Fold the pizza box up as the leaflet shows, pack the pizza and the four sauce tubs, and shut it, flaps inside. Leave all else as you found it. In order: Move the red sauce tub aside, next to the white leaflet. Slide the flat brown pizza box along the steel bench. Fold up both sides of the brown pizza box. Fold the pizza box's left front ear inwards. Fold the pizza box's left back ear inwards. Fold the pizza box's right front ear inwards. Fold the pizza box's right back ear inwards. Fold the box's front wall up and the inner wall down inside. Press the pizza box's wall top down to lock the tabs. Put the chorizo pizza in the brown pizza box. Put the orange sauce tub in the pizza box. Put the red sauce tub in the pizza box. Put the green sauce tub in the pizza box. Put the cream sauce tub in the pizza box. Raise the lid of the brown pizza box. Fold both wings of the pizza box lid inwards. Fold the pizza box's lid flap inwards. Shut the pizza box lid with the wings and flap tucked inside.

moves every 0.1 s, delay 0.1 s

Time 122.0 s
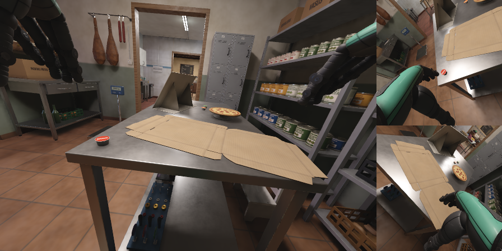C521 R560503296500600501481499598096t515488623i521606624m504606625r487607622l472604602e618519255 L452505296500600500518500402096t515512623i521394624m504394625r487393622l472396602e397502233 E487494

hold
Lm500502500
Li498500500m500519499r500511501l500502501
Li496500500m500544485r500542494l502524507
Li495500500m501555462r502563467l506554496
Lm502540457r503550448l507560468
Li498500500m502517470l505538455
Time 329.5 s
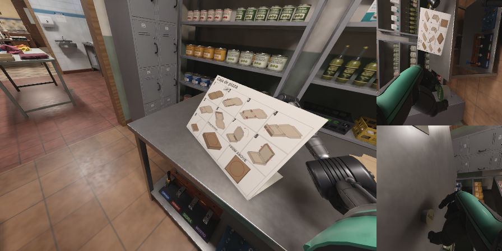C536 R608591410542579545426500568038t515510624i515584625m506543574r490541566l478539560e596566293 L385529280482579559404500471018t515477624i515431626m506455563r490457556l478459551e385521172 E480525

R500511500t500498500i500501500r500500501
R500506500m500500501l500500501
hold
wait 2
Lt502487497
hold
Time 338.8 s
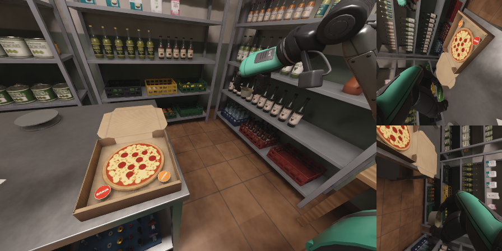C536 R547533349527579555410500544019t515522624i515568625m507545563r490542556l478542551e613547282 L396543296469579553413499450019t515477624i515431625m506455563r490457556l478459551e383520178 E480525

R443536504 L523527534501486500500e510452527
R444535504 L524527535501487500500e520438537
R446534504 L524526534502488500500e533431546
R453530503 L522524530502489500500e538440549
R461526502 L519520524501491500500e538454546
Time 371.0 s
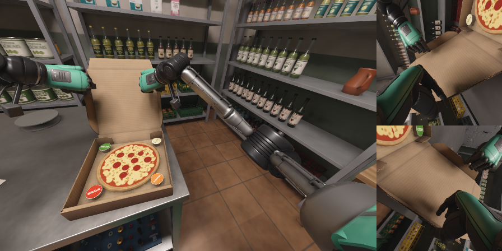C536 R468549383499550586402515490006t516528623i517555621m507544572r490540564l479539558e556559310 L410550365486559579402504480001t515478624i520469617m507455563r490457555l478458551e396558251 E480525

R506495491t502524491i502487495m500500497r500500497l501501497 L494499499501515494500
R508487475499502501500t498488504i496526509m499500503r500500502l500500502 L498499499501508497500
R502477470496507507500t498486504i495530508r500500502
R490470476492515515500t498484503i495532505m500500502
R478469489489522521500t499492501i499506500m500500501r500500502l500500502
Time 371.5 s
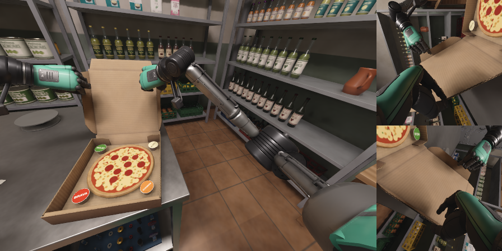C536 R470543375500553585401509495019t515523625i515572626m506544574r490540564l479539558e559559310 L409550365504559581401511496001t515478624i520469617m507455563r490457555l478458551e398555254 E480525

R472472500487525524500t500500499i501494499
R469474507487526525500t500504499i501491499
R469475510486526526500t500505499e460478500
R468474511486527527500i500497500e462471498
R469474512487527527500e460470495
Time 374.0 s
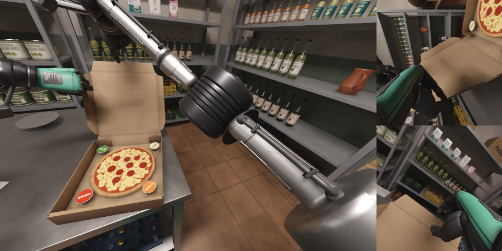C536 R436517383488590543474456586017t515524624i515569626m506544574r490540566l479539560e513524300 L410551365503559581401511495001t515478624i520469617m507455563r490457555l478458551e399556255 E480525

R503500502 L503499500501498500500 B499513492
R503499501500498500500 L504499500501498500500 B499514491
R502499501500498500500 L503499500500498500500 B498515491
R502499501500498500500 L504499499500498501500 B498516490
R504499502500498500500 L505499499500498501500 B499517490
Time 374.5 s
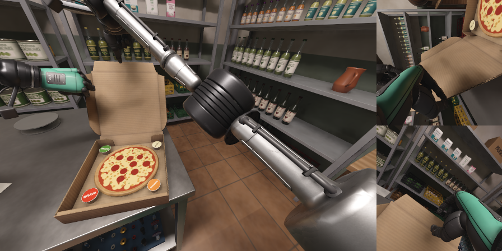C536 R437517384487590542472456585017t515524624i515569626m506544574r490540566l479539560e515525301 L411551366500559581401512492001t515478624i520469617m507455563r490457555l478458551e399557254 E480525

R504499502500498500500 L505499499500498501500 B499518489
R503500503500498500500 L504500501500498500500 B499518489
R503500503500498500500 L504500501501498500500 B498518489
R503499501500498500500 L505499500501498500500i505521481 B498518489
R503499501500498500500 L505499499500498501500 B498518489
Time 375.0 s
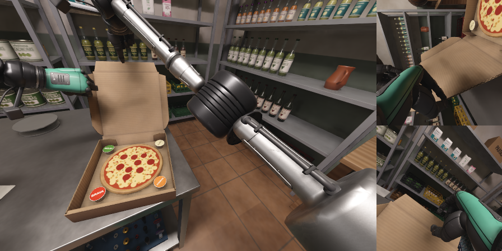C536 R439517385485590542469456584017t515524624i515569626m506544574r490540566l479539560e517526303 L413551366497559581401512489001t515478624i520469617m507455563r490457555l478458551e399558253 E480525

R503500502500498500500 L505499500500497501500 B498518489
R503500503500498500500 L504500501 B499517490
R504500503500498500500 L504500501500498500500 B499517490
R503499502500498500500 L504499500500498500500 B499516490
R503500502500498500500 L505499500500498501500 B498515490
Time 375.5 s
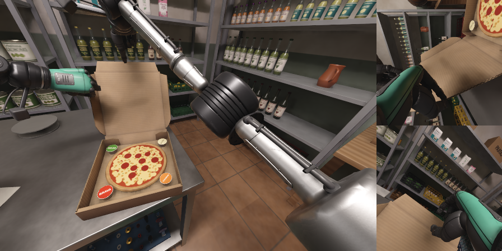C536 R441517386484590541466456583017t515524624i515569626m506544574r490540566l479539560e519527304 L415551366494559580402512485001t515478624i520469617m507455563r490457555l478458551e399559252 E480525

R502499500500498500500 L505499500500498501500 B498514491
R503498501500498501500 L505499500 B499513492
R503499502 L504499500 B499512493
R502500502500499500500 L503500501501499500500 B499511493
R502500502500499500500 B499510494
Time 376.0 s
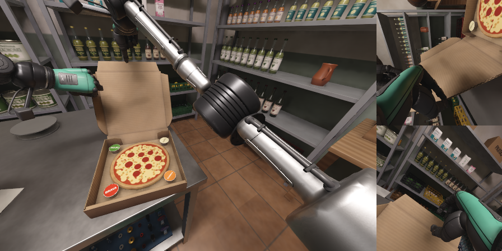C536 R441517387482590541464456582017t515524624i515569626m506544574r490540566l479539560e520527305 L417551366492559580402511482001t515478624i520469617m507455563r490457555l478458551e398560252 E480525

R502499500500499500500 L502499499500499501500 B500508495
R502499500500499500500 L502499499500499501500 B500506496
R501500501 L502499500 B499504497
R501500501 B499503498
hold
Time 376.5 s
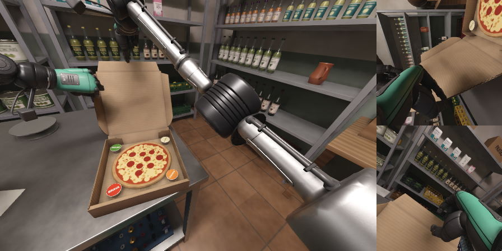C536 R442518388482590540462456582017t515524624i515569626m506544574r490540566l479539560e520527305 L418551366491559580403511481001t515478624i520469617m507455563r490457555l478458551e398560252 E480525

hold
Lt506463486i506522480
hold
hold
hold
R497507509499503500500 L500499500500500500500
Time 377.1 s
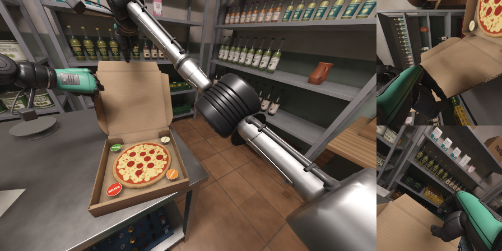C536 R442517388482590540463456581017t515524624i515569626m506544574r490540566l479539560e520527305 L418551366491559580402511481001t515478624i520469617m507455563r490457555l478458551e398560252 E480525

R494514519499506499500e480478483
R495520520502507500500e489488491
R499523513507507502500e510512508
R502526504512505505500e533535523
R504522495516502506500
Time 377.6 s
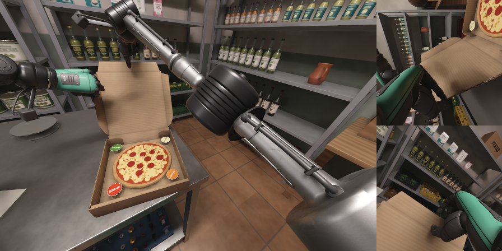C536 R441525395485588544470453583017t515524624i515569626m506544574r490540566l479539560e518525303 L418551367491559580403512481001t515478624i520469617m507455563r490457555l478458551e398560252 E480525

R504515490520500507500
R503508489521500508500 L501499499
R502505490522500508500
R502505492522500508500t501503500i501491499
R501505494523499507500t501509498i502483497m500500498r500501498l500500498
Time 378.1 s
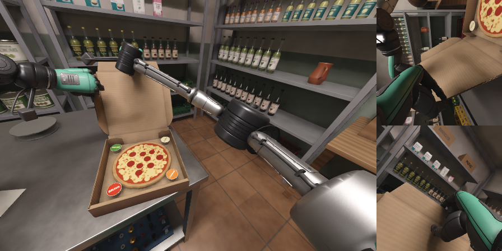C536 R442530392477567571479426564020t514525624i514576626m506544574r490540566l479539560e534542311 L418551367491559580403512481001t516478624i520469617m507455563r490457555l478458551e398560252 E480525

R501505494523499508500t502516496i503476494m500500497r500500497l501500497
R501505494523500508500t502518495i503474493m500500497r500500497
R501507493523500508500t501511497i502480495m500500497r500500497l501501497 L500499499
R501510493523500508500t499486503i499503501m500500502r500500502l500500502
R502511493523500508500i499507503m500499503r500501503
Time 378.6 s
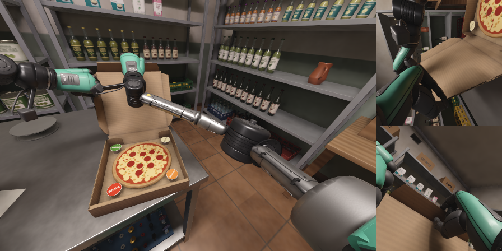C536 R442530390470532590490405531000t516542620i516563623m506544570r490540562l479539556e540554311 L418551367491559580403512481001t516478624i520469617m507455563r490457555l478458551e398560252 E480525

R503512492523500508500i500507502l500500503
R504513491523500508500m500500502r500500502
R503517490515500505500t500495501i501496499
R502518491502501500500t499495502i500493499
R502516494490501496500t499495502i500491499e511505500
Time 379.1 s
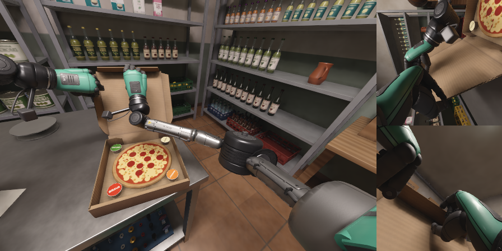C536 R444535386467496594501400496017t515528623i515576626m506543574r491540566l479539559e538562308 L418551366491559580403512481001t516478624i520469616m507455563r490457555l478458551e398560252 E480525

R502512496483501494500t499495502i500490499e513502502
R501509498485500494500t500495501i501488498
R501505500491500496500i501486498
Ri502485498
Rt501501499i502485497
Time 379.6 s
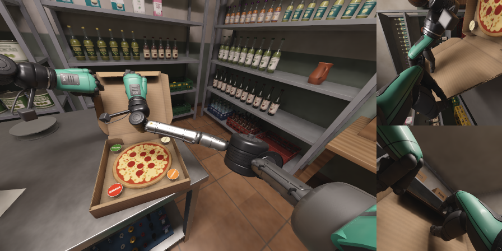C536 R444541384467516593495401515021t515522625i514575626m506543574r491540566l479539559e543563309 L418551366491559580403512481001t516478624i520469616m507455563r490457555l478458551e398560252 E480525

Rt500503499i501486497
Ri501487497
Lt504463487i505522479
hold
hold
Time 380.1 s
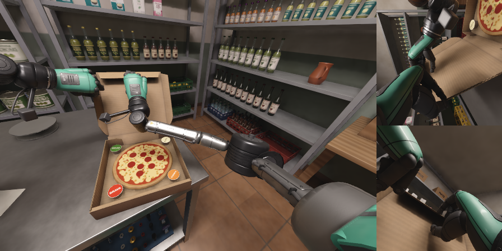C536 R444541383468516593494401515016t515524624i515568625m506543574r491540566l479539559e543563309 L418551366491559580403512481001t516479624i520469616m507455563r490457555l478458551e398560252 E480525

hold
R505492491t500498500i501494499
R510483481i501495499
R517477476i501498499
R523478476499499497500i500505501
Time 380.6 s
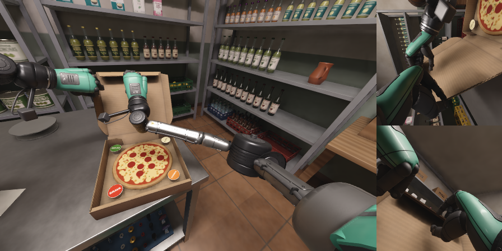C536 R446538380468517593494401516014t515523624i516563624m506543574r491540566l479539559e546563309 L418551366491559580403512481001t516479624i520470616m507455563r490457555l478458551e398560252 E480525

R532492474495493487500i499508501e552490503
R539506471491487476500i499507501e573480500
R541520472489483469500e579470494
R537526474488481467500e571463488
R533531476487480466500e559456485
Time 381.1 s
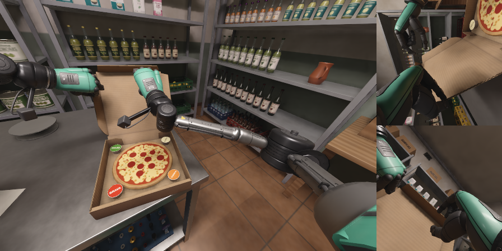C536 R461538366462535586466409522019t515523624i515570625m506543574r491540566l479539559e573557308 L418551366491559580403512481001t516479624i520470616m507455563r490457555l478458551e398560252 E480525

R531531477486480467500
R530530479487481468500
R529527481487482470500
R528527481488483471500
R526526481488483471500
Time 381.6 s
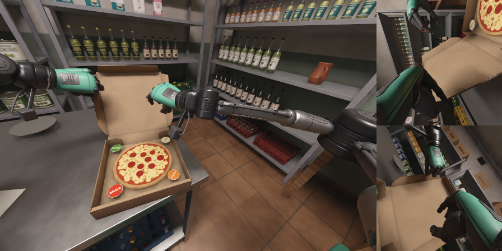C536 R476555354468571563418447519019t515523624i515570625m506543574r491540566l479539559e595537300 L418551366491559580403512481001t516479624i520470616m507455563r490457555l478458551e398560252 E480525

R526529481488482470500
R526532480487481468500
R525539480488482470500
R520549483490485475500e489500508
R515547489493490483500e491505507
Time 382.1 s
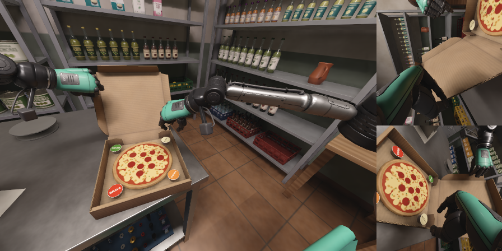C536 R490571344495591541400496497019t515523624i515570625m506543574r491540566l479539559e596528299 L418551366491559580403512481001t516479624i520470616m507455563r490457555l478458551e398560252 E480525

R507528495e494501504
Re499500501
R500499500500500499500
hold
R499498500500500500500
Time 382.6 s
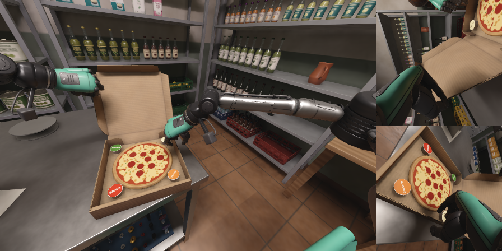C536 R495584341506593535401511488019t515523624i515570625m506543574r491540566l479539559e594528301 L418551366491559580403512481001t516479624i520470616m507455563r490457555l478458551e398560252 E480525

hold
R500501499t500504500i500499500
R500507501t500506500i500496500
R500516502t500506500
R499521502t500505500i500496500
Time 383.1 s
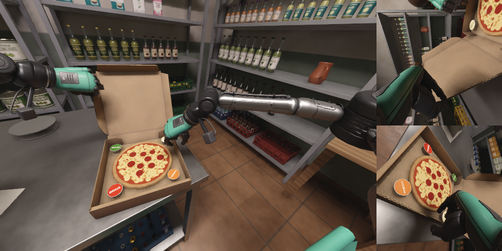C536 R494585341506593535401511488015t515526624i515569625m506543574r491540566l479539559e593529301 L418550366491559580403512481001t516479624i520469616m507455563r490457555l478458551e398560252 E480525

R499521502t500504500i500496500 Lt505463486i506523478
R499513501t500504500i500496500
Rt500504500i500496500
Rt500504500i500496500
Rt500504500i500496500
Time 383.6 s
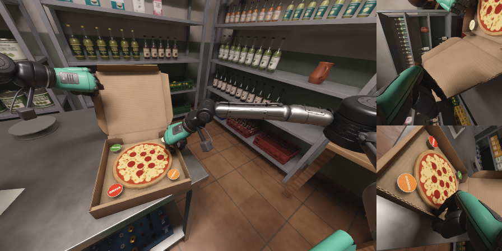C536 R494593342506593535401511488005t515533624i516563625m506543574r491540566l479539559e592531302 L418550366491559580403512481001t516479624i521469616m507455563r490457555l478458551e398560252 E480525

Rt500504500i500496500
Rt500504500i501496500
Rt500505500i501495500
Rt500500499i501495500
Rt500499499i500495500
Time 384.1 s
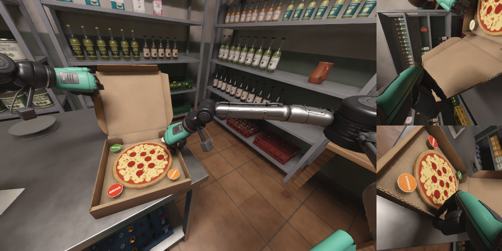C536 R494592342506593535401511488000t515538625i516557625m506543574r491540566l479539559e592531302 L418550366491559580403512481001t516479624i521469616m507455563r490457555l478458551e398560252 E480525

Ri500495500
Rt501516495i502487494m500500499r499500499l500500499
Rt504531487i506474485m500500497r500500497l500500497
Rt506540478i508465475r500500497
Rm500500497r500500497l501500497
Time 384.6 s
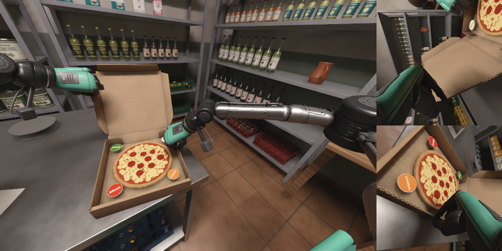C536 R494592342506593535401511488000t515539624i517552625m506543573r490540565l479539558e592531302 L418550366491559580403512481001t516479624i521469616m507455563r490457555l478458551e398560252 E480525

Ri508466477m500500497r500500497l501501498
R501499499m500500497r500500497l501501498
Rm500500497r500500497l500500498
hold
Rm500500497r500501497l500500498
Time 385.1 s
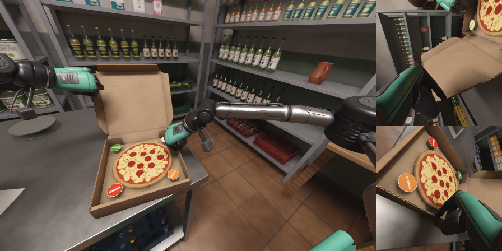C536 R494592342506594535401511488000t515540624i517552624m506543568r490540560l479540554e593531301 L418550366491559580403512481001t516479624i521469616m507455563r490457555l478458551e398560252 E480525

hold
Rm500500497l500501498
Rr499501499 B500497503
B501487512
Rm500501499r499501499l500501499 B504472525
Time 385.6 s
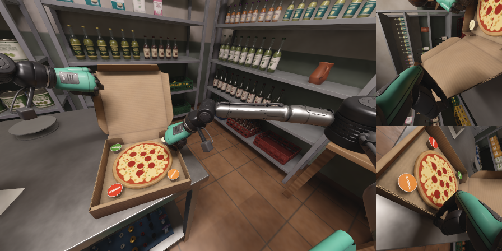C536 R494592342506593535401511488000t515540624i517552624m506544564r490541557l478541552e593531301 L418550366491559580403512481001t516479624i521469616m507455563r490457555l478458551e398560252 E480525

B506457538
B508445547
Rm500501499r500501499 B509438553
B510436556
R500499500 B510438556
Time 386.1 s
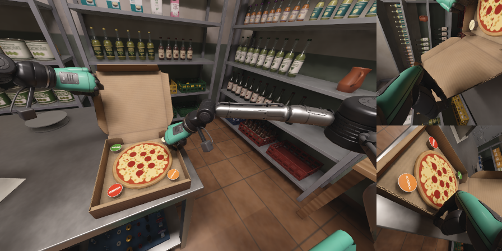C536 R494592342506593535401510488000t515540624i517552624m506545563r490542556l478542551e591531299 L418550366491559580403512481001t516479624i521470616m507455563r490457555l478458551e395560253 E480525

B509443551
B507453542
B505466531
B503481518
hold
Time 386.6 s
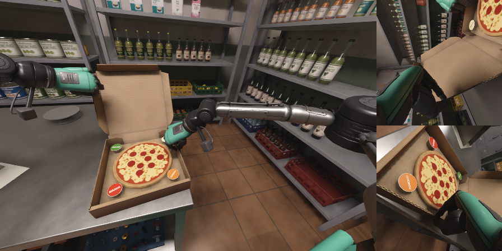C536 R494592342505594535401510488000t515540624i517552624m506545563r490543556l478542551e591531300 L418550366491559580402511481001t516479624i521470616m507455563r490457555l478458551e396560252 E480525

hold
Rt507538478i507467478r500501500
hold
hold
R501499500
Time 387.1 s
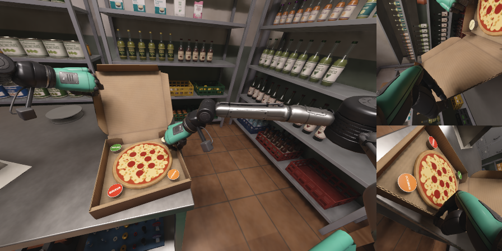C536 R494592342506594535401511488000t515541624i517552625m506545563r490543556l478542551e593531302 L418550366491559580403512481001t516479624i521470616m507455563r490457555l478458551e398560252 E480525

hold
hold
L502498489505502502500
L505496478510504504500
R500499499 L507496471512505506500
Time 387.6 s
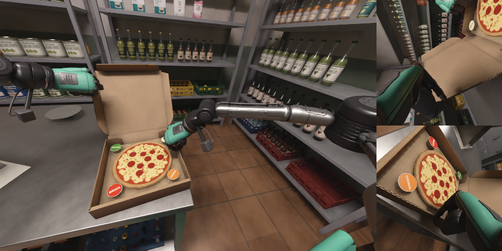C536 R494592342506594535401511488000t515541624i517552625m506545563r490543556l478542551e593531301 L418550364492555583402511483001t516479624i521470616m507455563r490457555l478458551e397561251 E480525

L507496471510505506500
L508497473508504506500
L508499473506504505500
L509499473504503505500
L509500473503502504500
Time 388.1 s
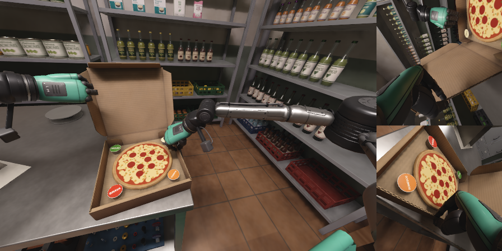C536 R494593342506594535401511488000t515541624i517552625m506545563r490543556l478542551e593531301 L422548350494541591400504491001t516479624i521469616m507455563r490457555l478458551e391569238 E480525

L510501473501501504500
L509501475500500504500
Rt507538477i507467478 L506500484
hold
L501499499t505464487i506524477
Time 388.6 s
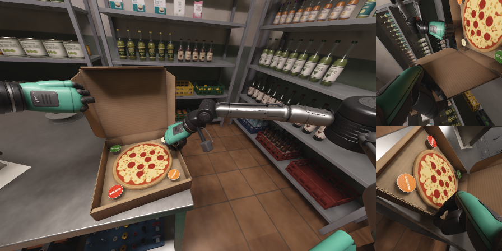C536 R494593342506594535401511488000t515541624i517552625m506545563r490543556l478542551e593531302 L426548340492539592400499492001t515478624i520469616m507455563r490457555l478458551e387570228 E480525

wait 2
Rt504521491i503482491
Rt500501500i500499500
Rt500499500i500501500
Rt499499500i499501500
Rt500499499i500502499
Rt500499499i500502499
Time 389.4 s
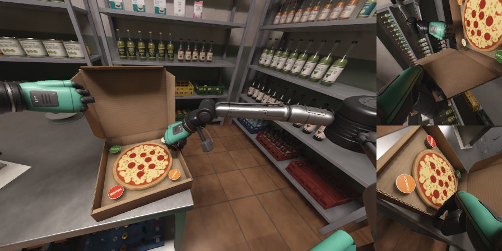C536 R494592342506593535401511488000t515537624i517554625m506545563r490543556l478542551e593531302 L426548340492539592400499492001t515478624i520469616m507455563r490457555l478458551e388570228 E480525

Rt500492500i499510500m500498503r500498503l500499503
Rt500484500i498515501m500499504r500499503
Rt500482500i498519501m500499507r500498506l501498506 L500500499500500501500
Rt500484500i499517500r500500504l500499504
Ri500511500m500500503r500500502l500500503
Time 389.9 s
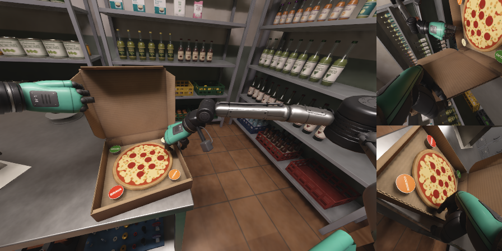C536 R494592342506593535401511488022t515521624i515572625m506544568r490541561l478540555e593531302 L426548340492539592400499492001t515478624i520469616m507455563r490457555l478458551e388570228 E480525

Rm500500505r500500502l500500502
Rr500500502
L501499500
Rr500500502l501500501
hold
R501490500
